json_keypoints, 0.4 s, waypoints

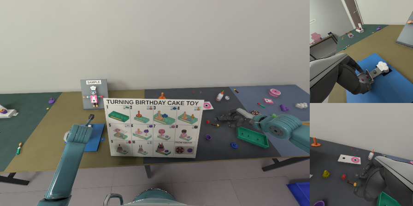R 469 -386 87, 12 41 -90, 96 -29 0, 7, tips 17 31 106, 18 63 108, 6 44 74. L 405 390 27, 30 1 -95, 4 -100 0, 24, tips 15 -19 125, 15 -71 125, 6 -45 63. Base. Head 0 48. Camera 139 0 604, 67 0 -74, 0 -100 0
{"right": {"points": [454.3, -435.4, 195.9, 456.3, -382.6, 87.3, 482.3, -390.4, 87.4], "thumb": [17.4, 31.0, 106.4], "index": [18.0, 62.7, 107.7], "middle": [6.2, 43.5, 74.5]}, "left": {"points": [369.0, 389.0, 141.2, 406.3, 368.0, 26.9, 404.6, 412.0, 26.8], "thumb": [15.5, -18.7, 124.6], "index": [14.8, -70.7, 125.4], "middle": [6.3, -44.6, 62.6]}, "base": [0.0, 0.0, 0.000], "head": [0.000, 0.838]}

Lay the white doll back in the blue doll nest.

{"right": {"thumb": [17.4, 30.9, 106.4], "index": [18.0, 62.8, 107.7], "middle": [6.1, 43.7, 74.8]}, "left": {"points": [369.0, 389.0, 141.3, 406.4, 366.0, 27.0, 404.6, 414.0, 26.9], "thumb": [15.0, -15.5, 124.7], "index": [14.8, -73.4, 125.6], "middle": [6.3, -44.6, 62.5]}, "base": [0.1, 0.0, 0.000], "head": [0.001, 0.838]}
